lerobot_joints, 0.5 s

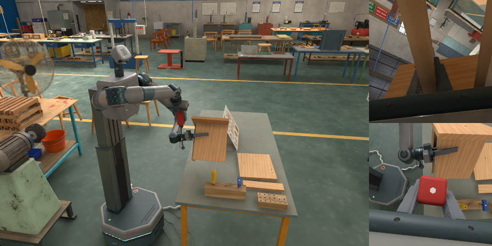R joints 117 37 -110 109 -54 55 145, 557 -48 524, -4 49 -87, 100 9 0, 42. L joints 37 31 -85 106 124 98 -43, 647 211 293, 93 35 13, -20 75 -63, 18. Torso joints 889. Base. Camera 1195 -1412 1220, -37 82 -44, 91 41 -1
{"right_j1.pos": 116.8, "right_j2.pos": 36.7, "right_j3.pos": -110.0, "right_j4.pos": 108.7, "right_j5.pos": -54.3, "right_j6.pos": 54.8, "right_j7.pos": 144.8, "right_grip.pos": 33, "left_j1.pos": 37.1, "left_j2.pos": 31.1, "left_j3.pos": -84.6, "left_j4.pos": 105.5, "left_j5.pos": 123.6, "left_j6.pos": 98.3, "left_j7.pos": -42.7, "left_grip.pos": 14, "t1.pos": 888.5, "forward.pos": 0.0, "left.pos": 0.0, "turn_left.pos": 0.0}

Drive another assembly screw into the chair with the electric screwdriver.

{"right_j1.pos": 116.9, "right_j2.pos": 36.9, "right_j3.pos": -110.0, "right_j4.pos": 109.0, "right_j5.pos": -54.4, "right_j6.pos": 54.7, "right_j7.pos": 144.9, "right_grip.pos": 25, "left_j1.pos": 39.7, "left_j2.pos": 31.7, "left_j3.pos": -94.5, "left_j4.pos": 97.9, "left_j5.pos": 120.7, "left_j6.pos": 96.5, "left_j7.pos": -65.9, "left_grip.pos": 0, "t1.pos": 889.4, "forward.pos": 0.0, "left.pos": 0.0, "turn_left.pos": 0.0}
